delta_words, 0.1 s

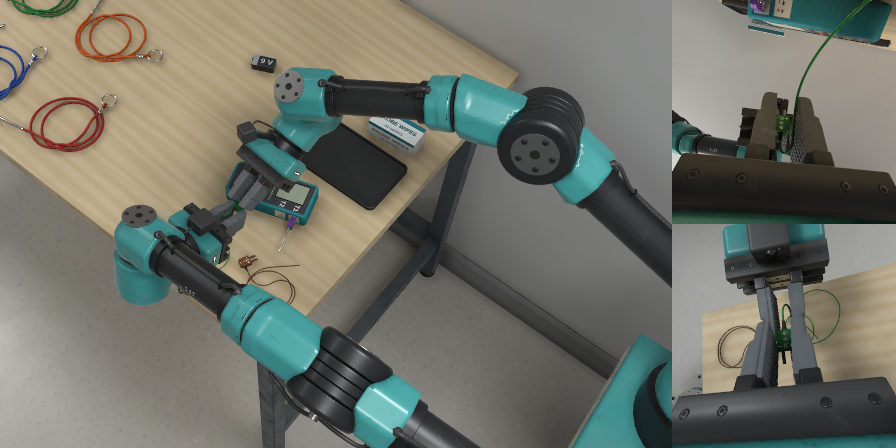R -88 1263 771, -59 50 -63, -73 1 69, 16. L -106 1292 752, 66 28 69, -73 1 69, 16. Camera 1400, 4 87 50, 100 -5 0

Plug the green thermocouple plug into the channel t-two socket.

R right 0 open 10 L right 0 tipaway 0 close 15
